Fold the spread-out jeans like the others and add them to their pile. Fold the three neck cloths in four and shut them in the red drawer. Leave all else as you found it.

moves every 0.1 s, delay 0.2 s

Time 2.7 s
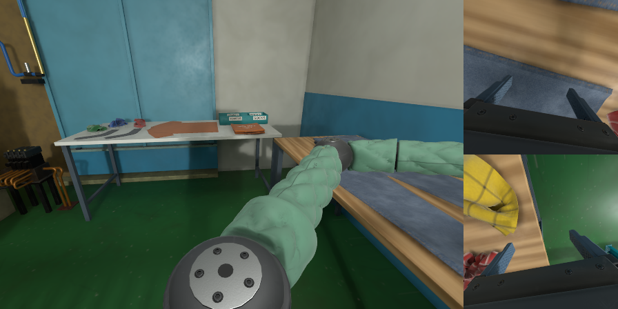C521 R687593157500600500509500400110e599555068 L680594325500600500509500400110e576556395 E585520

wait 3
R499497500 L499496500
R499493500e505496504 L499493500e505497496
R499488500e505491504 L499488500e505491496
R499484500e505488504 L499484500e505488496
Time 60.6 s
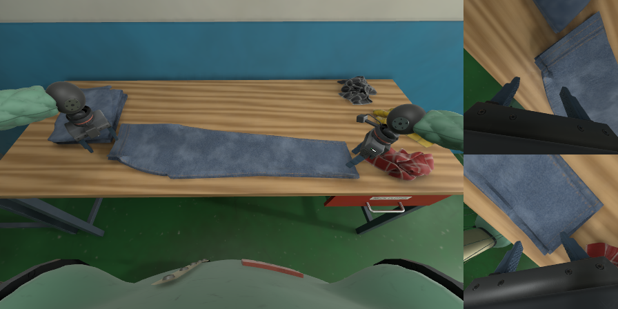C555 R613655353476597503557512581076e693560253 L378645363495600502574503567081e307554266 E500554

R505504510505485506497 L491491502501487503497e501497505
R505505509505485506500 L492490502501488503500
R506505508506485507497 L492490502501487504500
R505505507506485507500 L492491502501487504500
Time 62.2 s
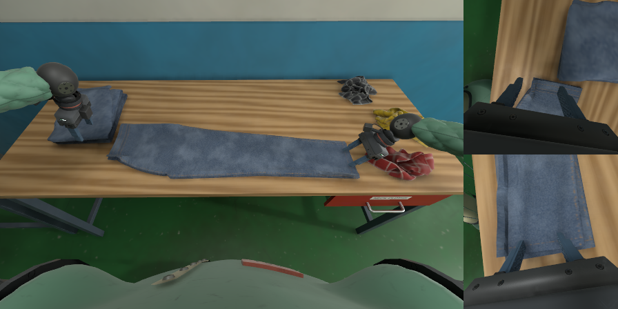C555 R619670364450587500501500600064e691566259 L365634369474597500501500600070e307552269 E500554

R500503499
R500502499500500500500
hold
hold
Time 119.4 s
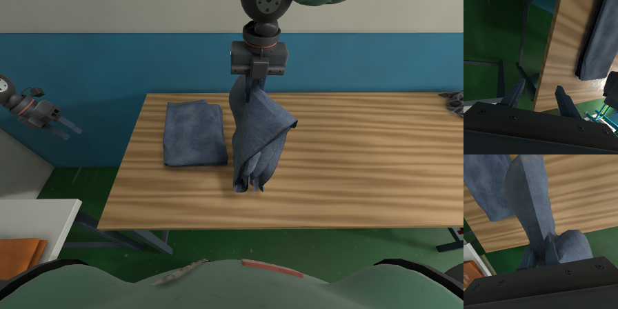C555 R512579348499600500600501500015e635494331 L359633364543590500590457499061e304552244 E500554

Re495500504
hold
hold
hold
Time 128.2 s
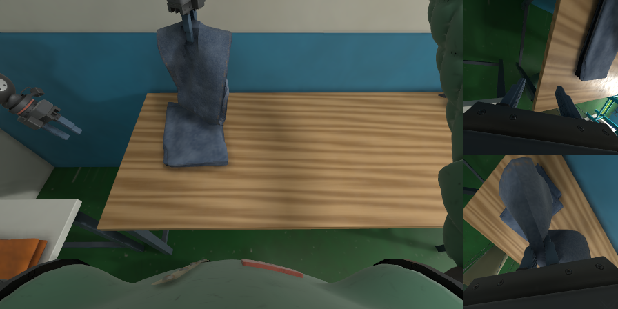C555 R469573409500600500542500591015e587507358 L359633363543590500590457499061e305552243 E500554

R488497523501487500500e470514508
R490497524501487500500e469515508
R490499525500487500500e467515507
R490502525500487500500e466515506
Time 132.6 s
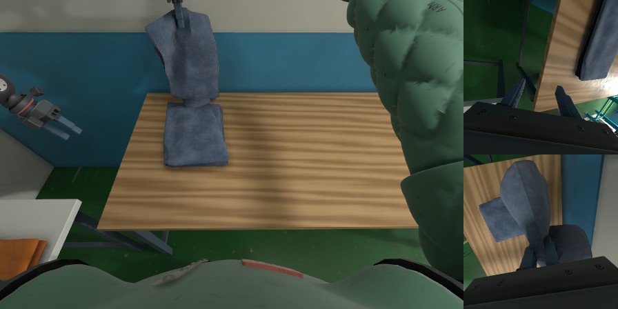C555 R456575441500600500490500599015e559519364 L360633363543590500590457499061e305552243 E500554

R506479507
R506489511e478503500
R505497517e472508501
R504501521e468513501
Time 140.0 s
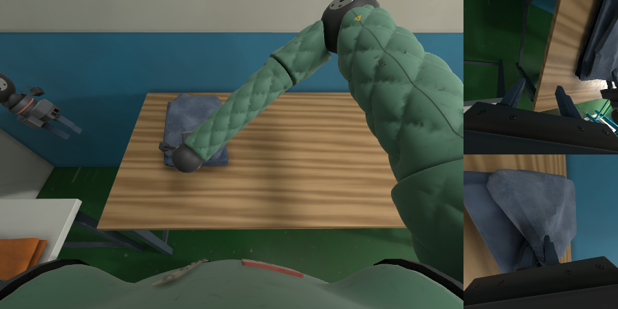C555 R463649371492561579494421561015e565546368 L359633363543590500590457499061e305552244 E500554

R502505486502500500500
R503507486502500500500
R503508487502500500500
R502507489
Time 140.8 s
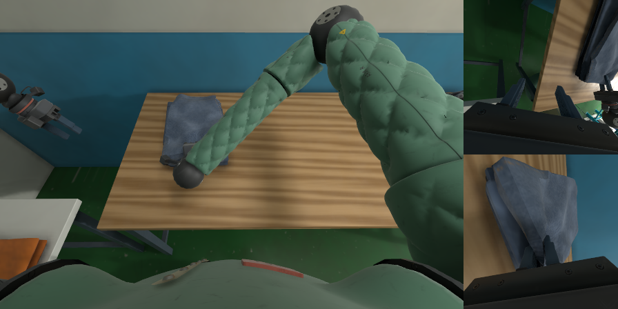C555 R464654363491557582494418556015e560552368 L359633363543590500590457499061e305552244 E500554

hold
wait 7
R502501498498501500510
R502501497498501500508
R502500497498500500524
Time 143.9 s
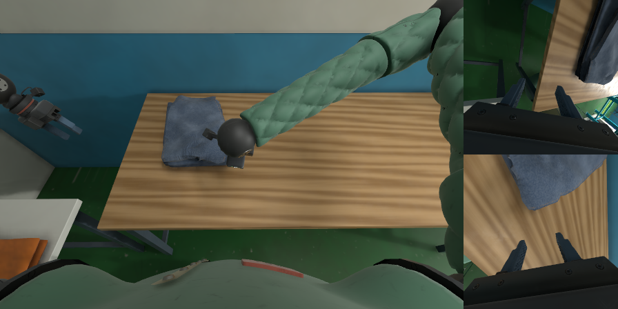C555 R507634344507591541518458589059e613541357 L359633364543590500590457499061e304552244 E500554

R531493518490513504500
R530493523490513504500
R528494526490513505500
R526495530490513505500e526500480
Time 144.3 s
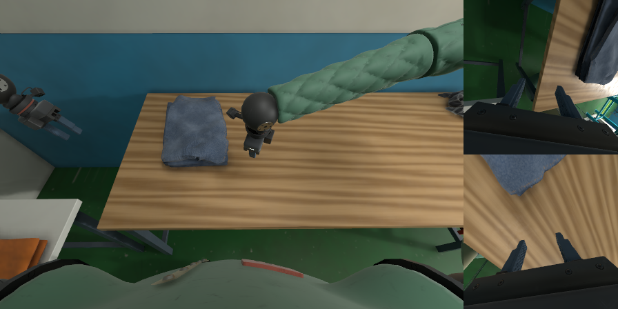C555 R521631351507597525537474589059e635540346 L359633364543590500590457499061e304552244 E500554

R525496533490513504500e519499485
R523496536490513504500
R518497531492511504500
R513499523494508503500
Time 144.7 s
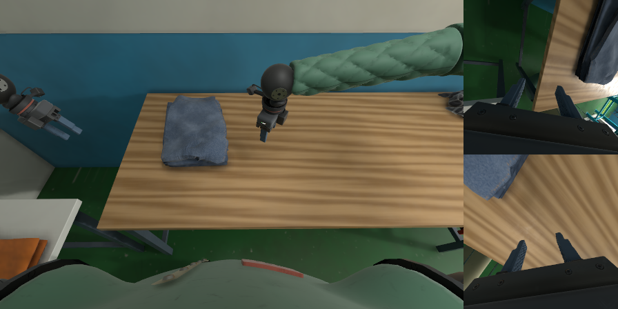C555 R531629363504599510554489584059e648539336 L358633364543590500590457499061e304552244 E500554

R508498514497505502500
hold
hold
hold
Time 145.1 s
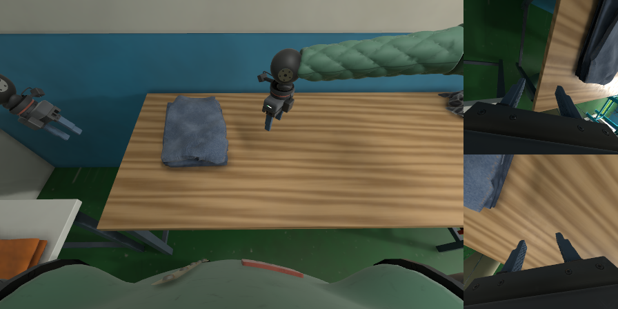C555 R537629374500600500564500576059e652541332 L358634364543590500590457499061e304552244 E500554

R501499499500500500500
R501500501500501501500 L502498501
R500500505499503503500 L504498505500500498500
R499500510498505506500 L507498510500500496500
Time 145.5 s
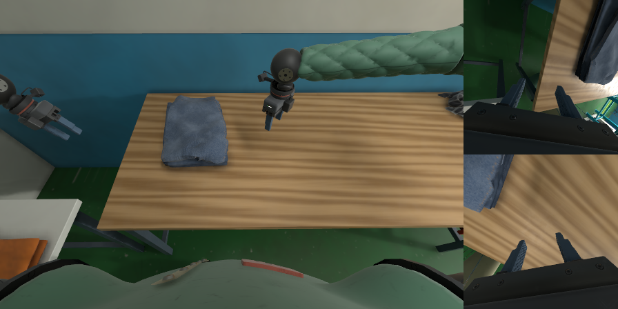C555 R537629374500600500565500576059e652541332 L358634364543590500590457499061e304552244 E500554

R498502516497509509500 L510499517500500495500
R496503521497511511503e499511501 L514499522500500494500
R495503524497512512500 L516499525500500493500
R494503523497512512500 L516499525500500493500
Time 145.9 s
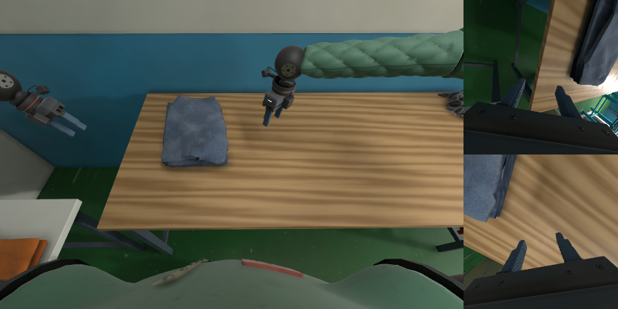C555 R535630380489599497572510569059e653545331 L362634370548588500588452499061e304552249 E500554

R493504523496512512500 L517500525500500494500
R492503525496512512500 L519499527501499493500
R491504525497512512500 L520500528501499493500
R490505525497512513500e494517505 L521501528500500493503
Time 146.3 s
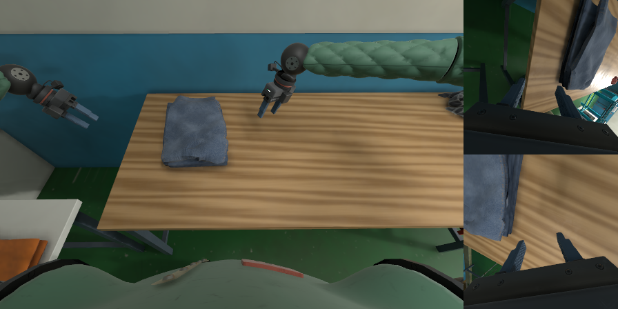C555 R532632391471596495580527554062e654550330 L369634381557582500582443499061e306553261 E500554

R490505526497512512500 L521501529500500494500
R490505527497512512500 L522501530500500494500
R489505527497512512500 L522501530500500493500e516508542
R489505527497511512500 L523502531501500493500e517509540
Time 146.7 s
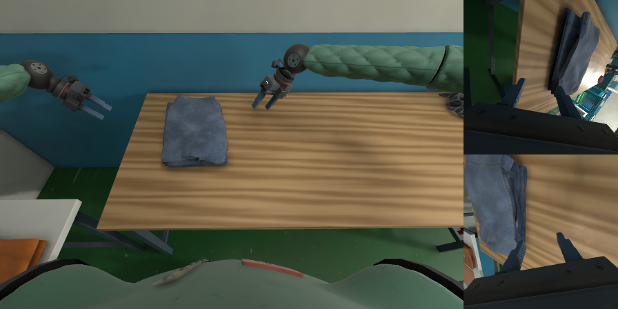C555 R527635403454589496582544537062e653557331 L377635394565576500576435500061e310555275 E500554

R487505527496508513500 L525503532501499493500e519512541
R484506527495506513500 L526504533500499492500e522514544
R481507527495506513500 L527505534500500492500e525516545
R477508529495506513500 L530506536501500493500e528519547
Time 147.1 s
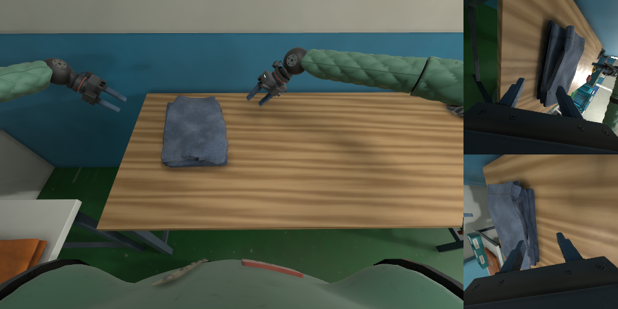C555 R522638415438578499576561522062e650566332 L387637408573568500568427500064e316559289 E500554

R476509529495506513500 L531509536501500493500e530521544
R474509528495505513500 L532509536500500493500e534531544
R471509529495505513500 L535509538500500492500e538543540
R472509528495505512500 L533510536500499493500e540549536
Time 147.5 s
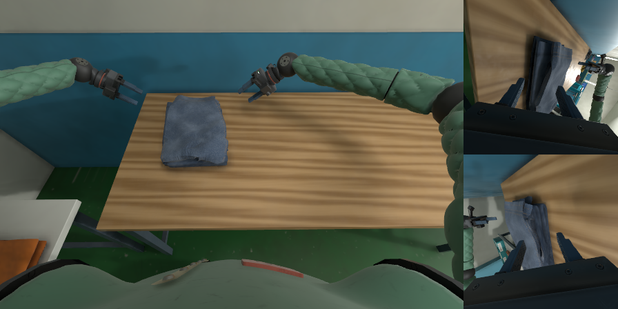C555 R511642428424565498564576510062e640578337 L400641425581559499559419499064e326565305 E500554

R477508522496504510500 L527509528500499494500e536540529
R484504514498503507500 L519505519501499496500e529525524
R492500505 L509500509e520515518
R499497500500501501500 Le513508511
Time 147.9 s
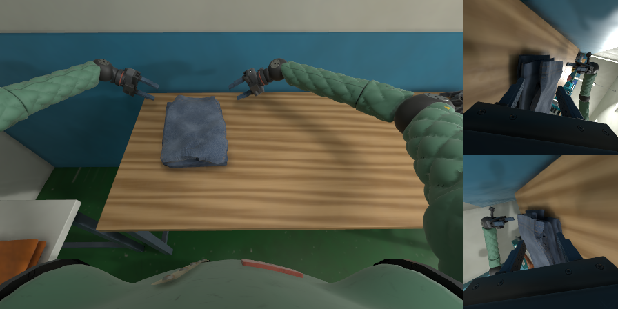C555 R500646439414551499551586501062e627591341 L413646438586550499550414500064e339581317 E500554

R501497498
L501498499500500500500
hold
L501499500
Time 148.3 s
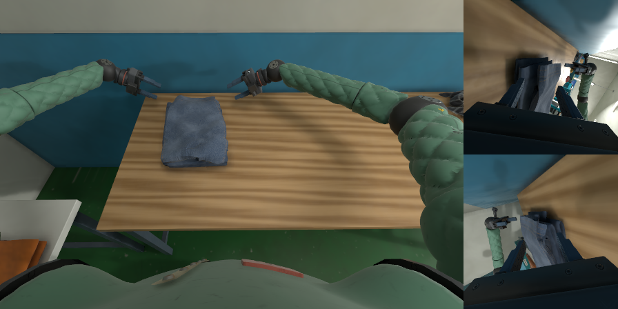C555 R499646440413550500550587500062e625593342 L414646440587550500550413500064e341583319 E500554

hold
hold
R502497498 L500496498
hold
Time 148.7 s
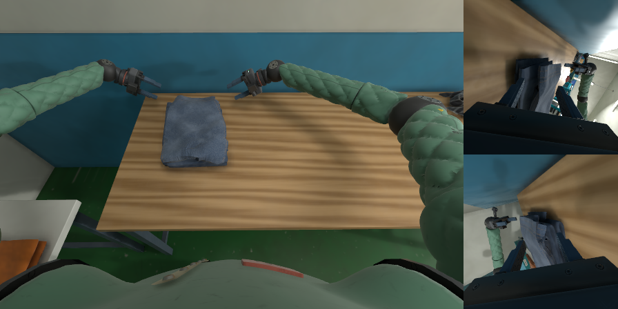C555 R499647440413550500550587500062e625593342 L414647440587550500550413500064e342584319 E500554

hold
hold
L508500499500500498504e513514508
R501498499 L515502499500500496513e516524508
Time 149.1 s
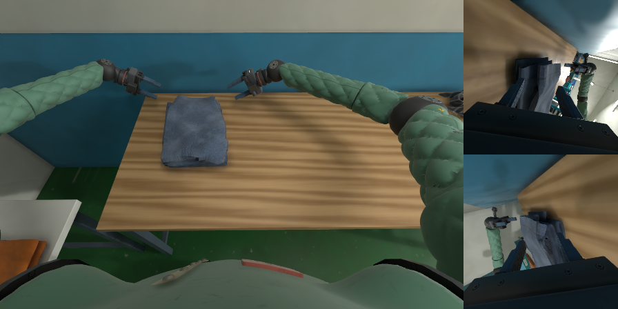C555 R499646440413550500550587500062e625593342 L414646440587550500550413500064e341583319 E500554

L522504500500500493500e521531509
L526504500500500491503e524534509
L527505499500500493500
L524506499500500496500
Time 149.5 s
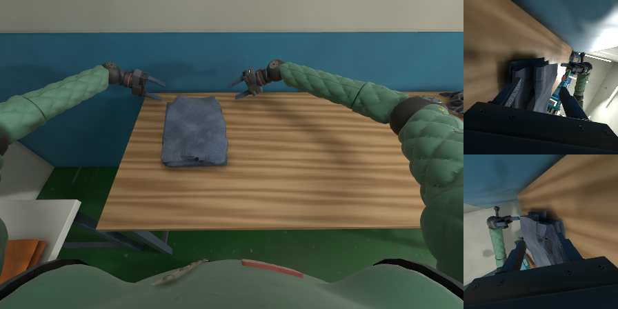C555 R499646440413550500550587500062e625593342 L420647441590543500543410500080e344590319 E500554

L523504499501500498500
L525507497
L523507497499500499500
L521506497
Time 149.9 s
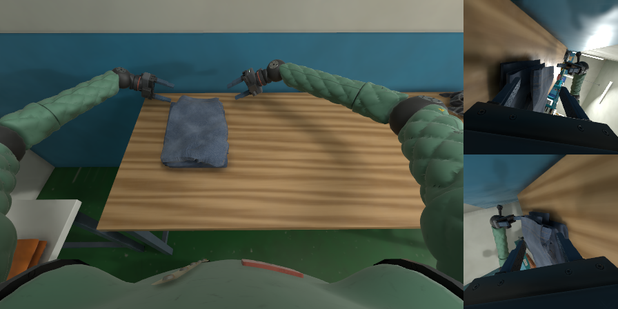C555 R499646440413550500550587500062e625593342 L430649442592538501538408499078e348597321 E500554

L521505497
L520505497e515506512
L520503497
L520502497
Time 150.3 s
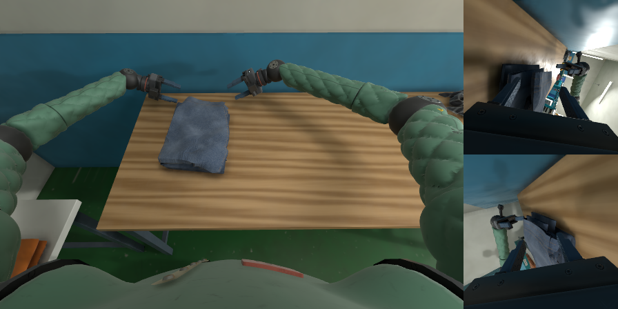C555 R499646440413550500550587500062e624593343 L437650442593538500538407499077e350599322 E500554

L520501497
L519499497
L517498497
L514498496
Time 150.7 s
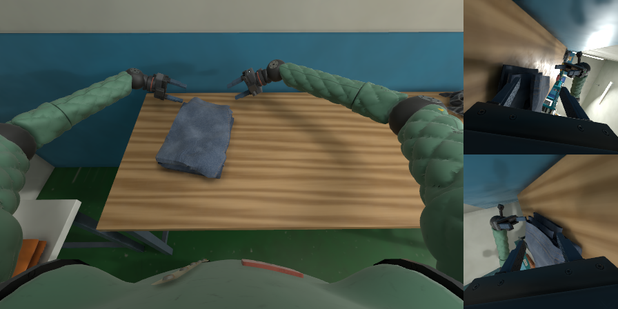C555 R499646440413550500550587500062e625593342 L444650441593538500538407499079e352599323 E500554

L508497496
hold
hold
hold
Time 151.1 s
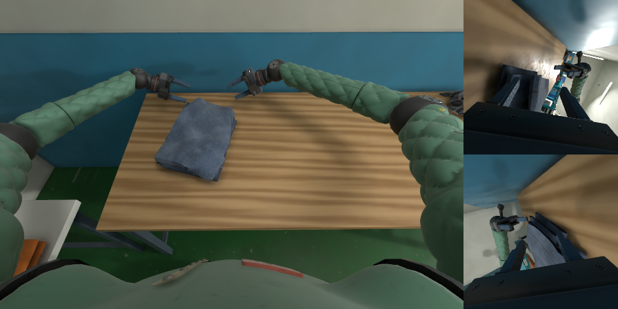C555 R499646440413550500550587500062e625593342 L447649441593538500538407499080e353600323 E500554

hold
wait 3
R509495497503499499505 L495498498
R519492494505497497511 L486498498e505499505
R529490491508495495500 L476496498
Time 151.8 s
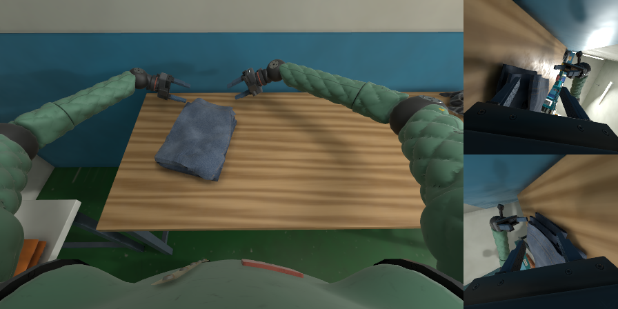C555 R499646440413550500550587500062e625593342 L447649441593538500538407499080e353600324 E500554

R534489488510493494516e516488494 L471494499
R532490486510493493500 L470494499
R524492485510493493505 L472495499
R513497483511491493500 L477496499
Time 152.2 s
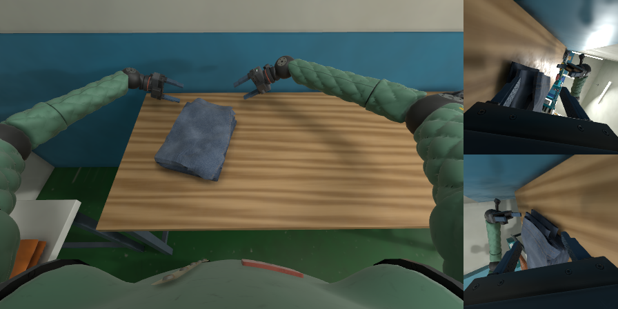C555 R510643436417556500555582513079e634588338 L438649441593537500537407500080e350598322 E500554

R507500481512490494504 L480495499
R502501479512490494500 L482495499
R502502476512490494505e504496499 L482495499e505497506
R501502473512489494500e504494499 L485494499
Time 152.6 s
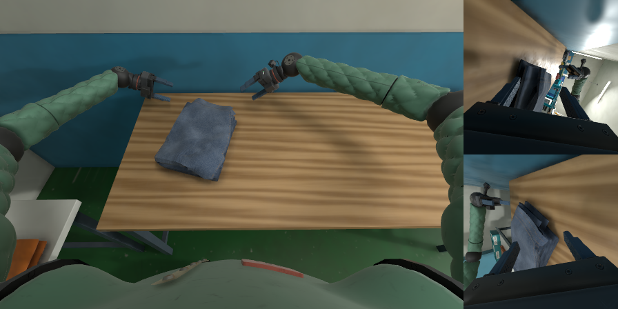C555 R516642430423564500560573533088e641584335 L427647441593537500537407500080e347597320 E500554

R502505471512489494504 L486494499
R501505470512490494500 L486494499
R501505470512490494505 L487494499
R501506470512489495500 L488495499
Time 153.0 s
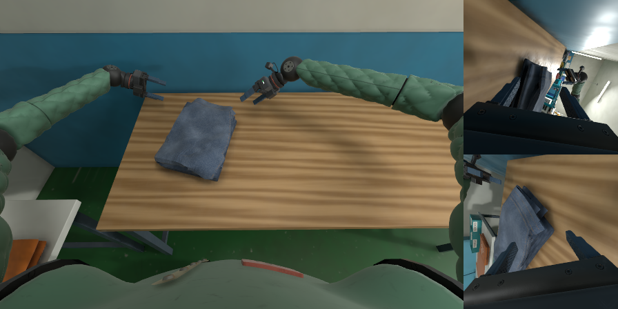C555 R517643419429571501559559555097e646580332 L420646441593537500537407500080e345595318 E500554

R500508468511489495504e504498497 L489495499
R500508468511489494500 L490495499
R501507471512490494504 L491495499
R500509470512490494500 L492496499
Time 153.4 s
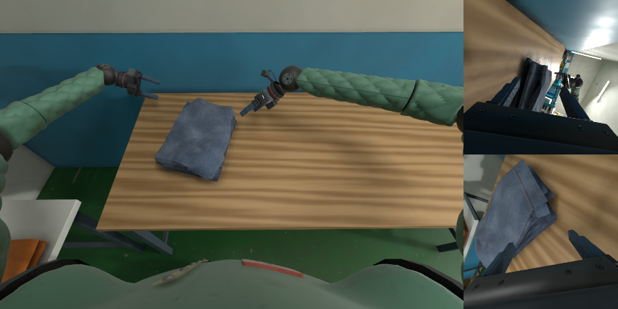C555 R517647405435576503553542574106e651577328 L414644441593537500537407500080e344594318 E500554

R499509471511490494500 L494496499
R497510473509491495500 L495496499
R493514472507491495500e494503505 L495496499
R487517472507491495500e489505509 L495496499
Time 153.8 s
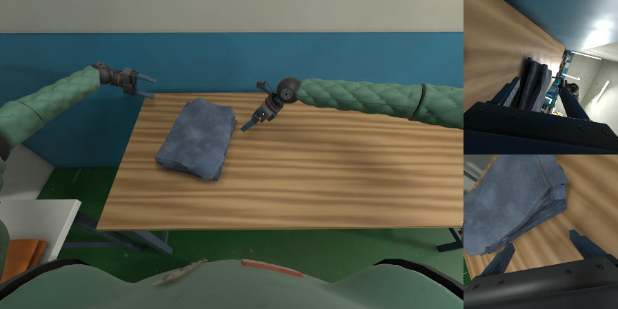C555 R516651393442581508544523587110e654576325 L410643441593537500537407500080e343594317 E500554

R483519474507492495500e485508512 L496496499
R480522473506492495500 L497497499
R479523474506492495500 L498497499
R482519478505493496500 L498497499
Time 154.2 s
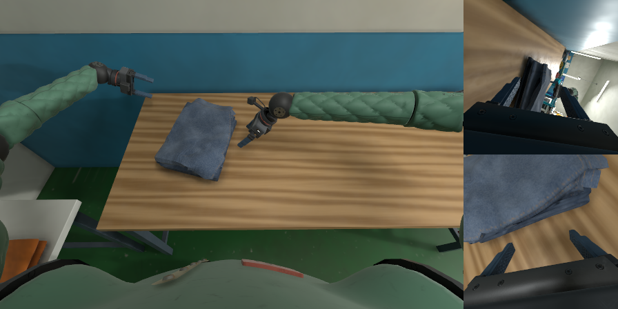C555 R512658383446584510534511593110e651578327 L407642441593537500537407500080e343593317 E500554

R487513484504495497500
R491506492 L501497498
R491503497
R490501500
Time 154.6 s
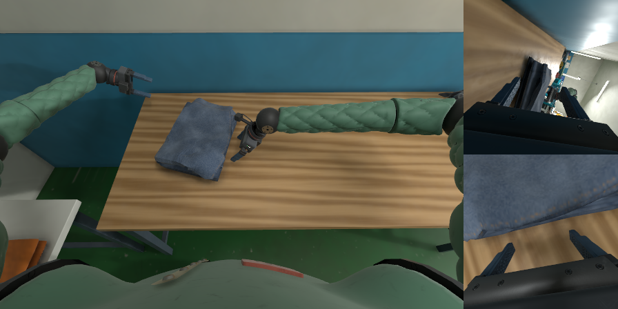C555 R503667373451587511523500597110e646583331 L406642441593537500537407500080e343593317 E500554

R488501501
R490500503500499500500
R494499504
R496499507500497501500
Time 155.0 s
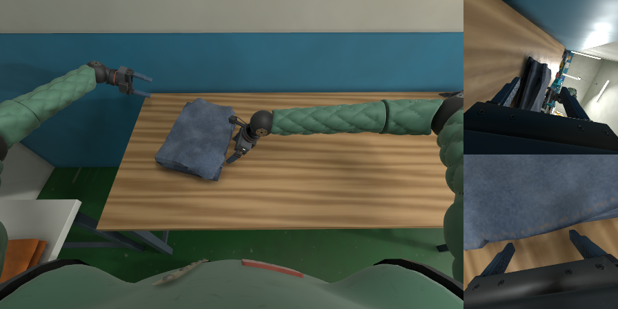C555 R498669373451587511523500597110e641585334 L406642441593537500537407500080e342593317 E500554

R497499510500495501500
R497499512500494500500
R497499513500495500500e489495510
R497499513501495501500e489496509
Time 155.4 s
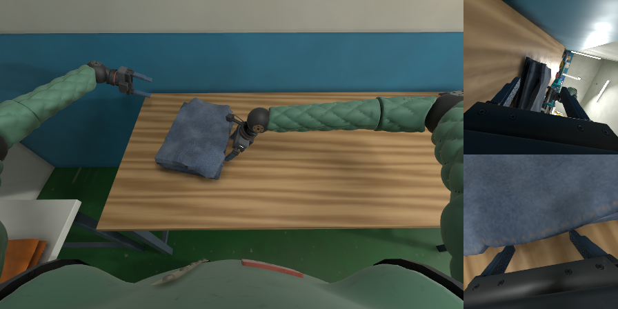C555 R496669376451587509518500598110e639584336 L406641441593537500537407500080e342593317 E500554

R498499513501495501500
R498499512500495500500
R497499512500495500500
R496499511501495500500
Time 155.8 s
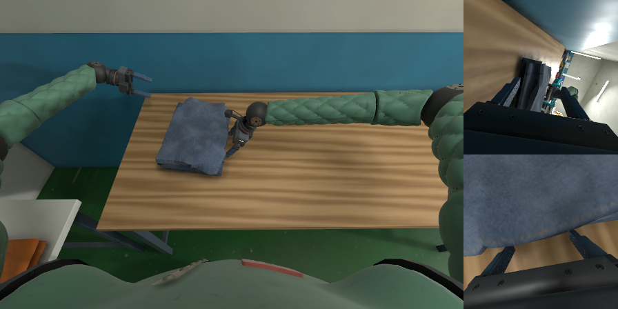C555 R495669381450587505510500600110e636582339 L406642441593537500537407500080e343593317 E500554

R496500512501495500500
R496500512500496501500
R495500512500496501500
R495500512501496500500
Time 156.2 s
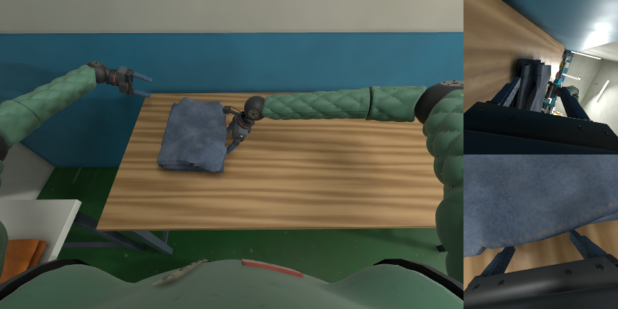C555 R494669386450587500501500600110e633581342 L406642441593537500537407500080e342593317 E500554

R495500511501496500500e485502509
R496500510501497500500
R497500507501498500500
R498500504
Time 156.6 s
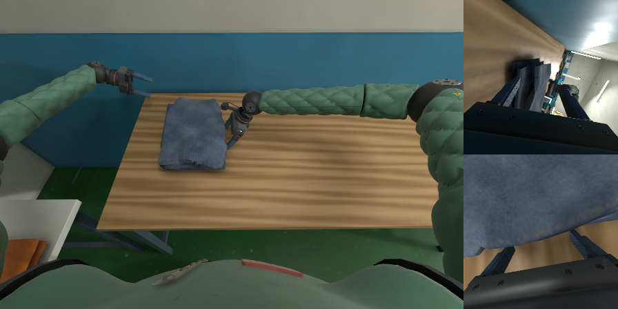C555 R492669391450587496493501600110e629581344 L406642441593537500537407500080e342593317 E500554

hold
hold
hold
R508498499
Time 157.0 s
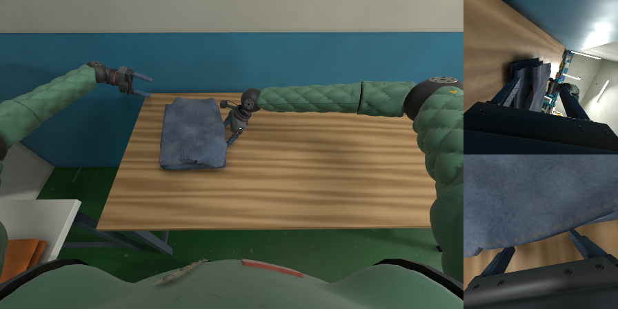C555 R491669393451587495490501600110e628581345 L406641441593537500537407500080e342593317 E500554

R517496497
R524491496
R525485496500501500495e515493492
R518480499498505498500e506487499
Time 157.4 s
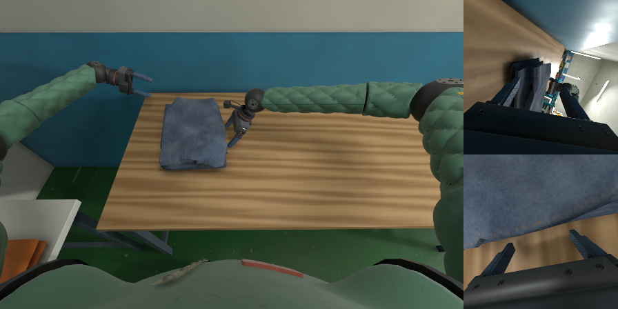C555 R496668392451587495491500600110e631581342 L406642441593537500537407500080e343593316 E500554

R508476502496510495490
R501471506495513493500
R500467508495513492495
R500464510495513492500
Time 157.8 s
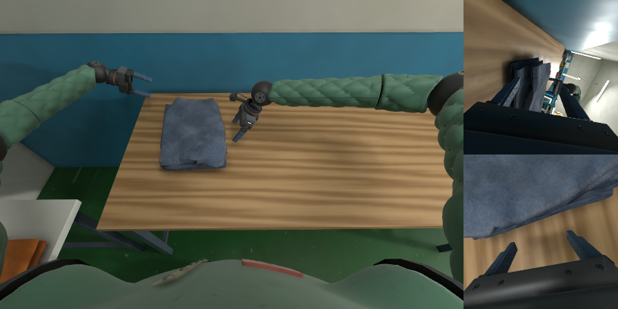C555 R502659393454589497502504600100e636574341 L406641441593537500537407500080e342593317 E500554

R501465511494513492495e484476514
R501472512494514493500e482479514
R500478513495514493497
R497487512496514493500
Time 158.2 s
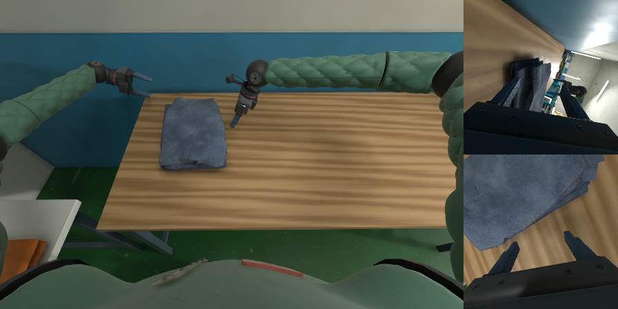C555 R502645398465594497523511597090e633563345 L406642441593537500537407500080e342593317 E500554

R494490513496515494497
R490493512496515495500
R488493513497515494497
R483494514497514494500
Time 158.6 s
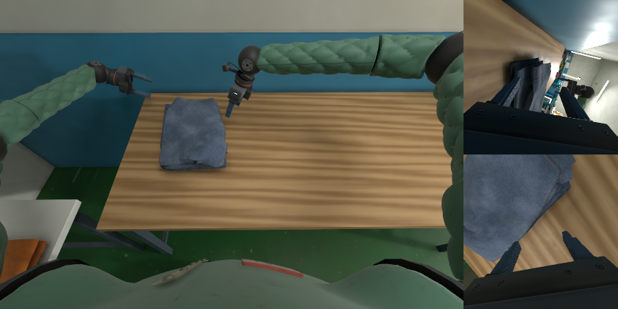C555 R500640404473596498545515588084e626557350 L406642441593537500537407500080e342593317 E500554

R481495514497514495500e463497517
R478495515497515495500e460495517
R477495516497515494495
R475496516497515494500
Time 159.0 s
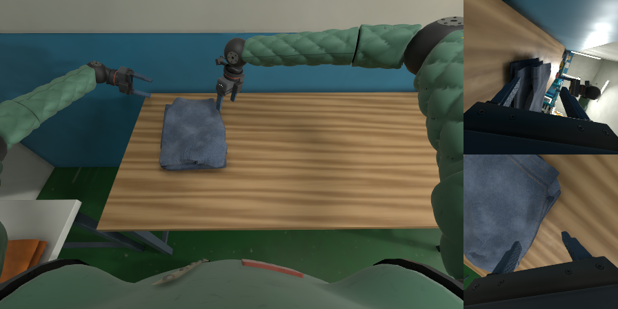C555 R492638410481598498565514575081e615554355 L406642441593537500537407500080e343593316 E500554

R474496516497515495497
R474496516497516495500
R474497516497515495497e450503512 Le510504510
R475497516497515495500e449504511
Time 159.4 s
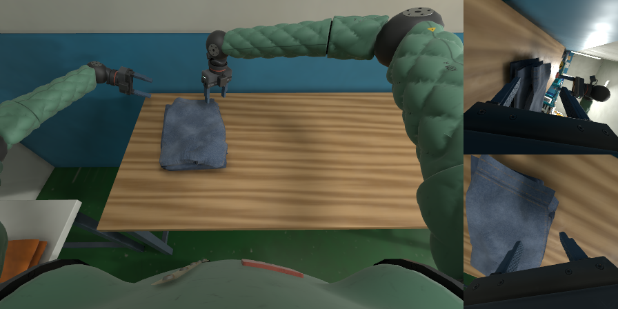C555 R481637418489599496581512557073e598552361 L407642441593537500537407500080e343593316 E500554

R476498516497515495500e449507508
R475501516497515495500e447510507 Le513506510
R476505517497515495495e445512505
R476515516497515495500
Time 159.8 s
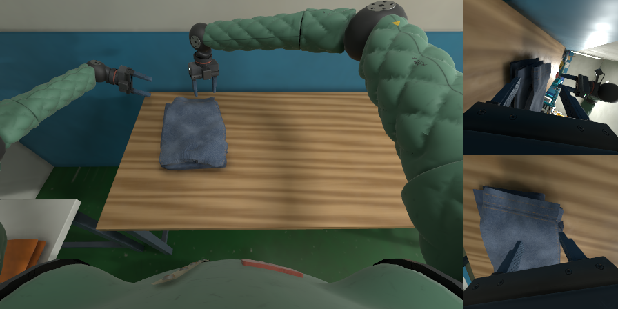C555 R469637425496600492593507536070e581551365 L407642441593537500537407500080e343593316 E500554

R475515518497515496500
R480514514498512497500 L501498499
R486511509499509498500
R494505504
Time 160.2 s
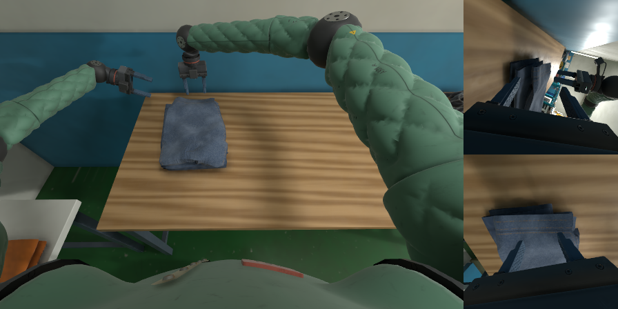C555 R458642433500599487599502514065e561555367 L407642441593537500537407500080e343593316 E500554

R500499500500501499500
R502498499
hold
hold
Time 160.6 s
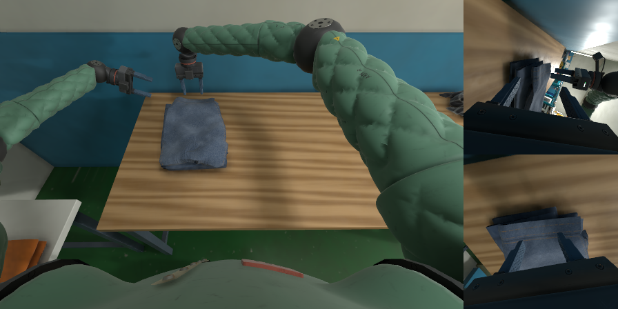C555 R456645435502599486600500508065e553558366 L407641440593537500537407500080e343593316 E500554

R500502499
R501507499
R501512499
R501515500e481516496
